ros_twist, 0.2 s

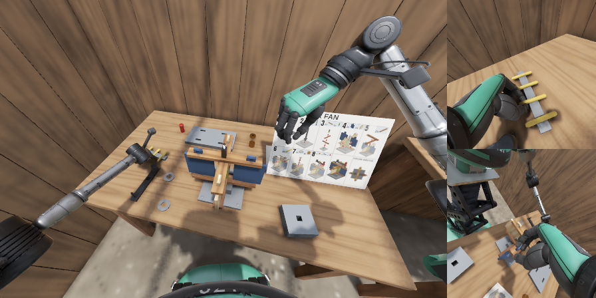R 399 -199 335, 0 0 -100, -23 97 0, 11, tips 15 34 124, 24 60 125, 7 60 125, -10 40 66, -21 39 60. L 629 327 20, 40 -19 -90, -44 -90 0, 0, tips 15 -36 124, 16 -56 126, 6 -44 70, -10 -40 62, -21 -39 56. Base. Head -3 41. Camera 123 -5 591, 68 -4 -73, -6 -100 1

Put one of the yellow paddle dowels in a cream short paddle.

right_twist: {linear: {x: 0.000, y: 0.000, z: 0.000}, angular: {x: 0.00, y: 0.00, z: 0.00}}
right_gripper: {position: 0.011}
right_thumb: {thumb_x: 0.000, thumb_y: 0.000, thumb_z: 0.000}
right_index: {index_x: 0.000, index_y: 0.000, index_z: 0.000}
right_middle: {middle_x: 0.000, middle_y: 0.000, middle_z: 0.000}
right_ring: {ring_x: 0.000, ring_y: 0.000, ring_z: 0.000}
right_little: {little_x: 0.000, little_y: 0.000, little_z: 0.000}
left_twist: {linear: {x: 0.000, y: 0.000, z: 0.000}, angular: {x: 0.00, y: 0.00, z: 0.00}}
left_gripper: {position: 0.001}
left_thumb: {thumb_x: 0.000, thumb_y: 0.000, thumb_z: 0.000}
left_index: {index_x: 0.000, index_y: 0.000, index_z: 0.000}
left_middle: {middle_x: 0.000, middle_y: 0.000, middle_z: -0.009}
left_ring: {ring_x: 0.000, ring_y: 0.000, ring_z: -0.006}
left_little: {little_x: -0.002, little_y: -0.003, little_z: -0.006}
cmd_vel: {linear: {x: 0.000, y: 0.000}, angular: {z: 0.00}}
head: {pan: 0.00, tilt: 0.00}
